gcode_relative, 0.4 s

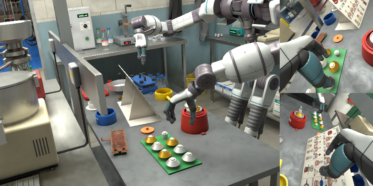R 571 -279 302, 0 0 -100, 50 86 0, 26, tips 22 26 153, 22 90 155, 9 54 92. L 662 319 146, 0 -1 -100, -63 78 -1, 68, tips 21 -14 153, 34 -102 154, 9 -102 154. Base. Camera 1266 1349 716, -35 -88 -34, -91 40 -9

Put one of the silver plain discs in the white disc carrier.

T1 G91 G1 X0.0 Y0.0 Z0.0 A0.0 B0.0 C0.0 S26.7
T2 G91 G1 X39.5 Y35.8 Z-22.2 A0.0 B0.0 C3.3 S68.8
